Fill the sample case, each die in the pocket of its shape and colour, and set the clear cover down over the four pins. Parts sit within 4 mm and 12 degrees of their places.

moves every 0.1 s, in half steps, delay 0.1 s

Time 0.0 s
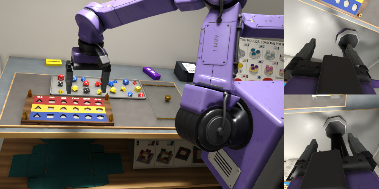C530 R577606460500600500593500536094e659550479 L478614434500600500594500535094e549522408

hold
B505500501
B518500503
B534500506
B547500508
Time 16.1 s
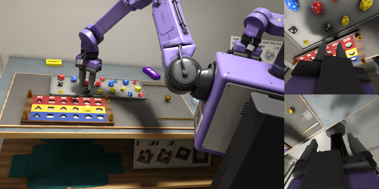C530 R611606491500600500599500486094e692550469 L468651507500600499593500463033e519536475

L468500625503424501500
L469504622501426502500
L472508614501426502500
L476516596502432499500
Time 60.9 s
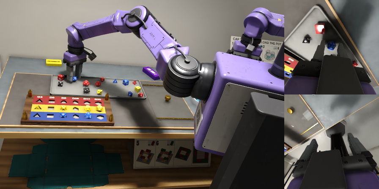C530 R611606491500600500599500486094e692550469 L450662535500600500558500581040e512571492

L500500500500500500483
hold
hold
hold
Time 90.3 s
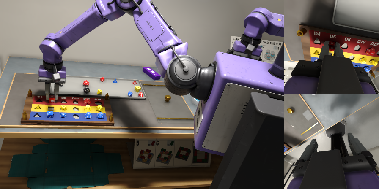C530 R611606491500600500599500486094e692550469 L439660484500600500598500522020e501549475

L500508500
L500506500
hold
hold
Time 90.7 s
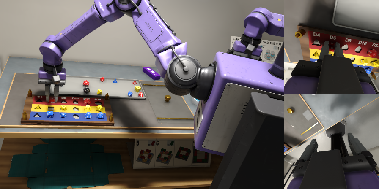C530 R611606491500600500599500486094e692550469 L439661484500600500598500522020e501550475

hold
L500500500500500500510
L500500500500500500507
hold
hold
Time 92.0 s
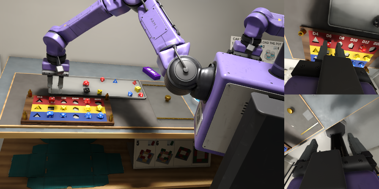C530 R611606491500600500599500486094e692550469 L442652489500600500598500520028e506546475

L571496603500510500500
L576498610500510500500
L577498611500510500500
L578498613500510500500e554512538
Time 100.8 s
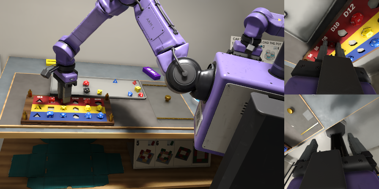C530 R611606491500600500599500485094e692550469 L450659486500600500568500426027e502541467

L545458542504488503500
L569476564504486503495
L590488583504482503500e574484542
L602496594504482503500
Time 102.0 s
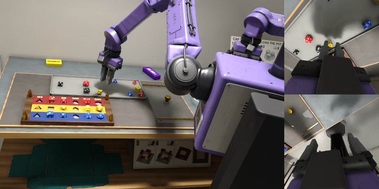C530 R611606491500600500599500486094e692550469 L489651523493600504584508446022e538537482

L610500600504482504500
L609502598504482504500
L601508593502482504500
L586516580502482504500
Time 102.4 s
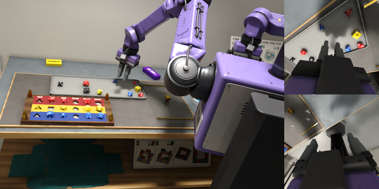C530 R611606491500600500599500486094e692550469 L506651539490599505589511455022e552542487

L566524561502486504500
L543524537504490503500
L522516518503494501500
hold
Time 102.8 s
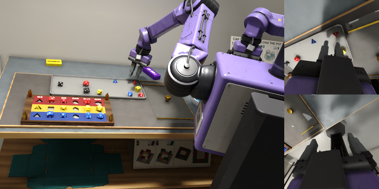C530 R612606492500600500599500486094e692550469 L518654550487599505592514463022e560549490

hold
hold
hold
L499512503e504510504
L498524501
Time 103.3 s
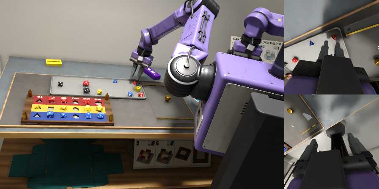C530 R611606491500600500599500486094e692550469 L519655551487599506592514464022e560550490

L500536500
L500540500
L500536500
L500528500
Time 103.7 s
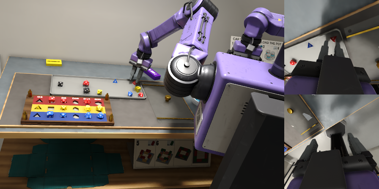C530 R611606491500600500599500485094e692550469 L519660551487599506592514464022e560553492

hold
hold
hold
L500500500500500500495
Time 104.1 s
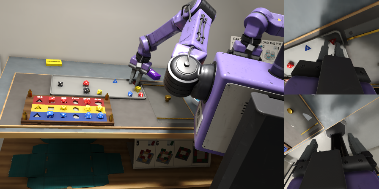C530 R611606491500600500599500486094e692550469 L519663551487599506592514464022e560555493

hold
hold
hold
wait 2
L500500500500500500495
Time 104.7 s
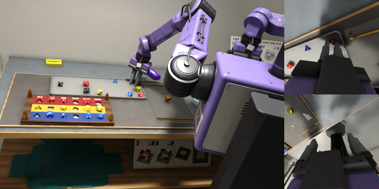C530 R611606491500600500599500486094e692550469 L519663551487599506592514464017e560555493

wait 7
L500498500
hold
L500494500
L502492499
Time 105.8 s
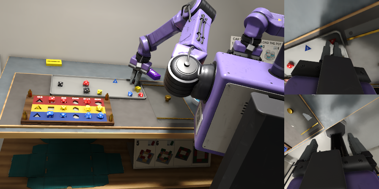C530 R611606491500600500599500486094e692550469 L519663551487599506592514464013e560555493

L502488499
L502488499
L500490500
hold
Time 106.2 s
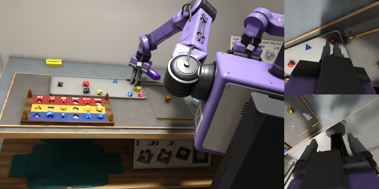C530 R611606491500600500599500486094e692550469 L520662551487599506592514464013e560554493

hold
hold
L499488498
L498474496500502500500
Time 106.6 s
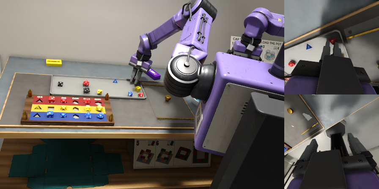C530 R611606491500600500599500486094e692550469 L519661551487599505592514464013e560553492

L489452492500506500500
L478440482500510500500
L454444465500518500500e479452475
L430458448500524500500e462450477
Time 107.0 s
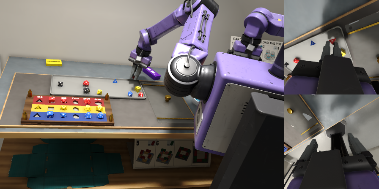C530 R612606491500600500599500486094e692550469 L517654549488599506591514461013e560549490

L406476432498530501500e442454477
L392488422498532501500e425456479
L388498417498532501500e412460476
L386500414500532500500e404464474
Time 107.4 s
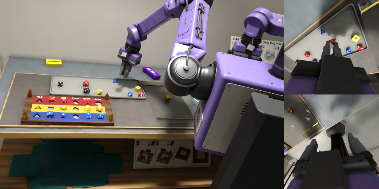C530 R611606491500600500599500486094e692550469 L503650539488599508584514447013e552542487

L386502414500532500500
L388502413500532500500
L388502413500532500500
L386500414500532500500
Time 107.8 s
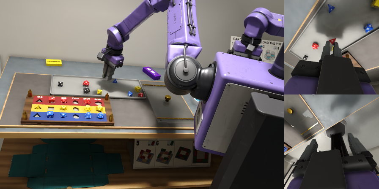C530 R611606491500600500599500486094e692550469 L485650526490599510573514433013e536536482

L386500414498532501500
L386500414498532501500
L386502414499532503500e408504445
L386502414500532500500e412508443
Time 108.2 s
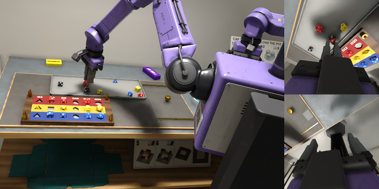C530 R611606491500600500599500486094e692550469 L467650512492599511560514421013e519534474

L386502414501532502500
L386500414500532500500
L386502414500532500500
L386502414498530501500e432532453
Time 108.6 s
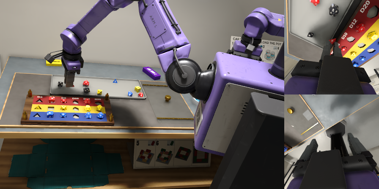C530 R611606491500600500599500486094e692550469 L449650499494599513546514412013e505536464

L390502416499530503500e444536472
L397502422499530503500e450540476
L415512437501528502500e450542476
L436526451500524500500
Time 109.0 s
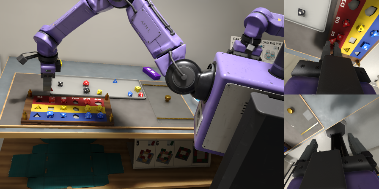C530 R611606491500600500599500486094e692550469 L431651486496599513530514406013e495541458

L461534470500516500500
L479536484
L493526495
hold
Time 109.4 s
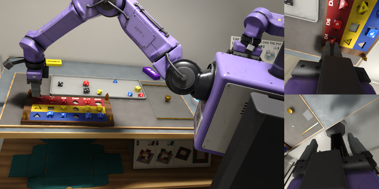C530 R611606491500600500599500486094e692550469 L425656481498599514522514403013e488547454

hold
hold
hold
L502508499
L502516499
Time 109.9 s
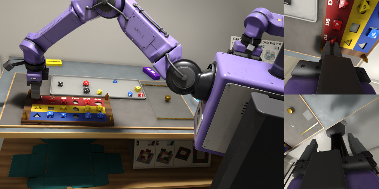C530 R611606491500600500599500485094e692550469 L425657481497599513522514403013e488548454

L502520499
L502520499
L502516499
L500512500
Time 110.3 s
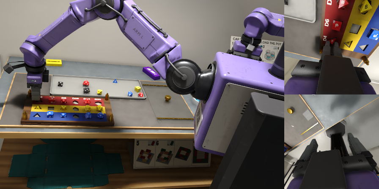C530 R611606491500600500599500486094e692550469 L425659481497599513522514403013e487550454

L500508500
L500506500
hold
hold
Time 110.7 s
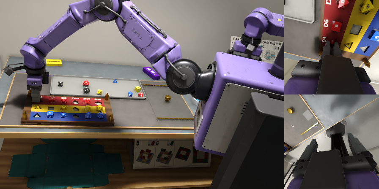C530 R611606491500600500599500486094e692550469 L425661481497599513522514403013e486551455

hold
L500500500501502502508
hold
L501500497500500500500
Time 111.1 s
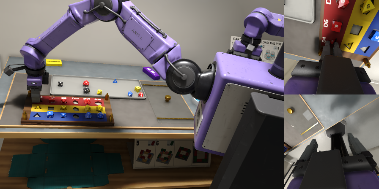C530 R611606491500600500599500485094e692550469 L425661481497599514521514403021e486551454

hold
L500498500
L500488500
L503476501
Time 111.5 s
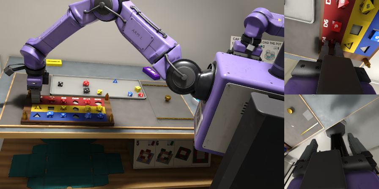C530 R611606491500600500599500485094e692550469 L425661481497599514521514403021e486551454

L508456503
L518444509500496500500
L542448522497492499500
L567464536497486499512
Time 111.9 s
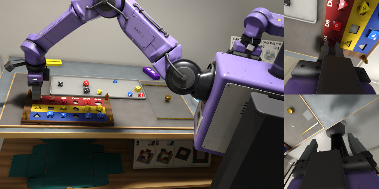C530 R611606491500600500599500486094e692550469 L426656481497599514522514403021e488547454

L593482552496484500500
L611492561495482498500e571460554
L620498568495482498500e578464559
L626500570495480498500e583470559
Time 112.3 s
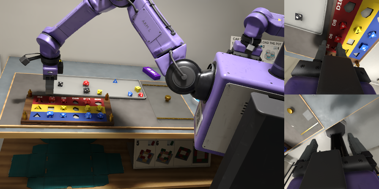C530 R611606491500600500599500486094e692550469 L438652488496599512529512405033e497540460

L628500569496480497500e585474554
L628500569496480497500
L628500569496482496500
L628500569496482496500
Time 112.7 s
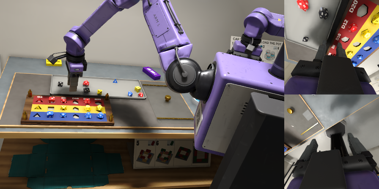C530 R611606491500600500599500486094e692550469 L458651499496600509540510409033e511535469

L628500569496482496500
L628500570496482497500
L628500569496482497500e597502539
L626500570496482497500e598506536
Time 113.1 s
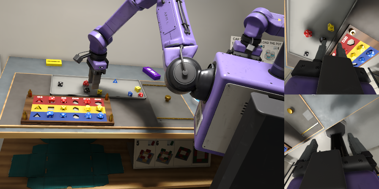C530 R611606491500600500599500486094e692550469 L478651510497600506549507413033e525533476

L628500569496482496500e598512532
L628500569496482496500
L628500570496480496500
L626500570496480497500
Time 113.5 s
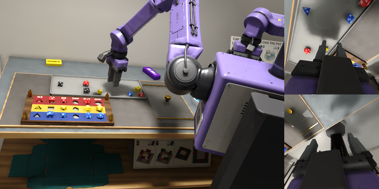C530 R611606491500600500599500485094e692550469 L498651521497600503558504418033e541535481

L620506568498482496500
L611512561498482496500
L588520548498484496500
L563524533498488496500e535528516
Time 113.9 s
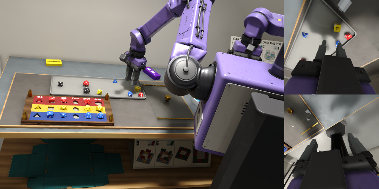C530 R612606491500600500599500486094e692550469 L517652532498600501566502425033e553538484

L537520520498492496500
hold
hold
hold
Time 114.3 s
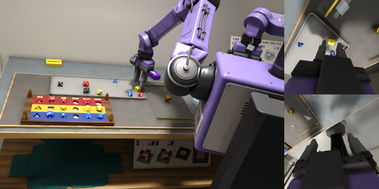C530 R611606491500600500599500486094e692550469 L525655536500600500570500429033e558542486

hold
L500510500
L500522500
L500532500
L500534500
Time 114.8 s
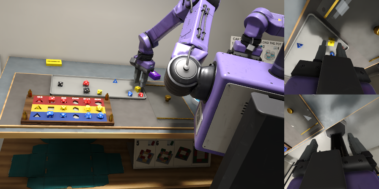C530 R611606491500600500599500486094e692550469 L525657537500600500570500429033e557543486

L500530500
L500522500
hold
hold
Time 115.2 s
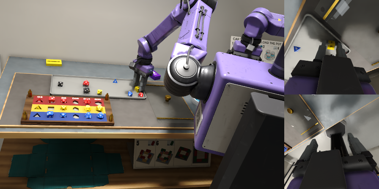C530 R611606491500600500599500485094e692550469 L525662537500600500570500429033e556545488

hold
L500500500501500502483
hold
hold
